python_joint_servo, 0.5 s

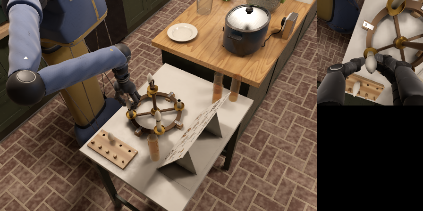R joints 86 51 -111 130 -73 -17 152, 523 -253 126, 1 0 -100, 97 24 1, 23, tips 0 -24 178, 15 21 178, -15 23 179. Torso joints 846. Base. Camera 1180 -1000 1255, -34 54 -77, 88 46 -7
arm.servo_j([1.505, 0.892, -1.929, 2.265, -1.278, -0.303, 2.661])
arm.gripper.move(0.023)
arm.move_thumb(0.000, -0.024, 0.178)
arm.move_index(0.015, 0.021, 0.178)
arm.move_middle(-0.015, 0.023, 0.179)
torso.move(0.846)
base.move(0.000, 0.000, 0.000)

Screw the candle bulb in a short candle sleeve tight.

arm.servo_j([1.528, 0.892, -1.964, 2.265, -1.252, -0.304, 1.690])
arm.gripper.move(0.036)
arm.move_thumb(0.000, -0.031, 0.176)
arm.move_index(0.015, 0.027, 0.178)
arm.move_middle(-0.015, 0.028, 0.178)
torso.move(0.848)
